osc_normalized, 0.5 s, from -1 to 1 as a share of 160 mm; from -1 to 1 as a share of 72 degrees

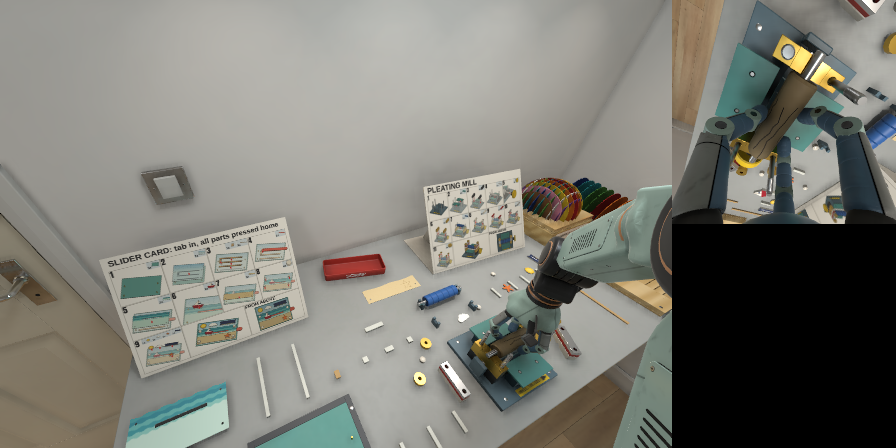R 342 -245 91, 0 0 -100, 95 30 0, 38, tips 0 -30 150, 22 13 146, -23 13 147. Base. Camera 62 201 668, 79 -8 -60, -10 -100 0

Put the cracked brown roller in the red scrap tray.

[-0.002, -0.002, 0.329, 0.000, 0.000, 0.000, 0.67, 0.000, 0.000, 0.000, 0.000, 0.000, 0.000, 0.000, 0.000, 0.000, 0.000, 0.000, 0.000]
